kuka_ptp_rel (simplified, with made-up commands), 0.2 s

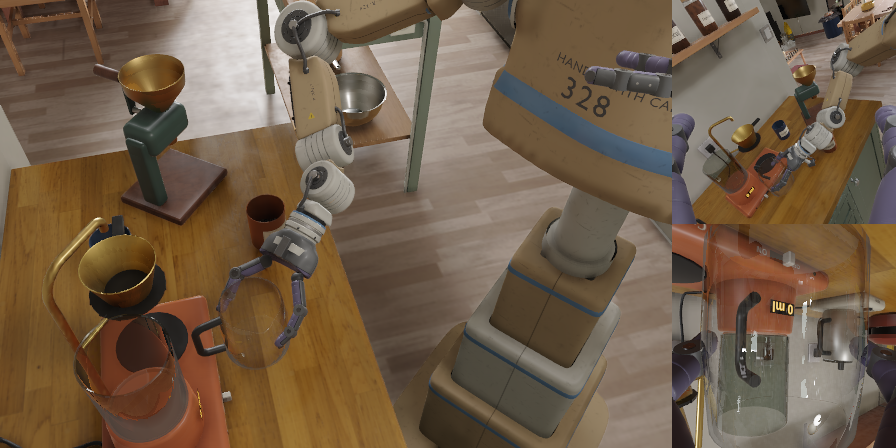R joints 44 57 -88 103 22 -39 -19, 522 -327 117, 88 7 -47, -8 100 0, 92, tips 0 -54 146, 0 55 147. L joints 156 34 -146 135 34 4 -172, 279 -13 562, 8 -99 -14, -93 -2 -37, 126, tips 0 75 146, 0 -74 147. Torso joints 681. Camera 845 75 897, -53 -40 -75, -61 79 0

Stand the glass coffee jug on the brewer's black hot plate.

R: PTP_REL {A1 0.16, A2 1.30, A3 1.43, A4 -4.26, A5 -2.17, A6 4.16, A7 3.20}
R: GRIP(77.3)
